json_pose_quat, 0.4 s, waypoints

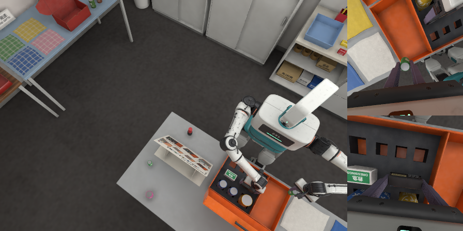R 419 75 59, 0 0 -100, -1 100 0, 104. L 311 300 198, 0 0 -100, -32 -95 0, 32. Base. Camera 836 -236 1675, -32 -25 -92, -59 81 -2
{"right": {"position": [0.419, 0.075, 0.059], "rotation": [0.000, -0.006, 1.000, 0.002], "gripper": 0.104}, "left": {"position": [0.311, 0.300, 0.198], "rotation": [0.001, -0.986, 0.164, -0.002], "gripper": 0.032}, "base": [0.000, 0.000, 0.000]}

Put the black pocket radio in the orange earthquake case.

{"right": {"position": [0.419, 0.075, 0.058], "gripper": 0.117}, "left": {"gripper": 0.000}}
